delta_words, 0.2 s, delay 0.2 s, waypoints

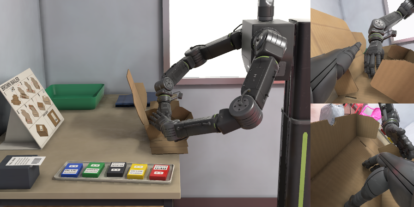R 43 613 1927, -1 100 -3, 0 -3 -100, 81, tips 14 -11 103, 18 88 105, 4 90 104, -11 90 102, -24 88 86. L 42 576 1804, 16 66 74, 56 56 -61, 25, tips 47 -87 62, 22 -122 80, 4 -129 86, -15 -121 82, -31 -103 72. Base. Camera 1425, 0 25 97, 100 2 0

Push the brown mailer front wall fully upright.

R right 7 up 7 away 5 tipaway 1 cw 1 tipright 1t499504501i500499500m499498502r500501500l500501500 L right 29 down 20 away 3 tipaway 0 open 1t500500500i500500501m500500501r500500500l496500499 B500500500
